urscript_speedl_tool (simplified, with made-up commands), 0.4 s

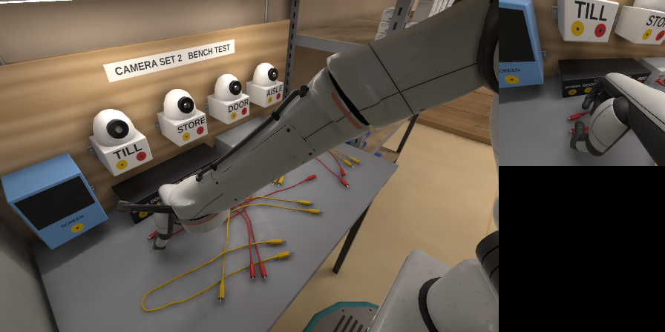R -236 519 376, -42 90 -9, -20 0 98, 18, tips 24 39 155, 24 95 157, 8 62 105, -14 57 94, -30 56 85. Base. Camera 1344, 0 63 78, 100 0 0

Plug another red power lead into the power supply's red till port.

speedl(in_tool([0.040, -0.002, 0.058, 0.00, 0.00, 0.00]), a=5)
rq_move(221)
set_thumb([0.000, 0.000, 0.000])
set_index([0.000, 0.000, 0.000])
set_middle([0.000, 0.000, 0.000])
set_ring([0.000, 0.000, 0.000])
set_little([0.000, 0.000, 0.000])
set_base([0.000, 0.000, 0.000])
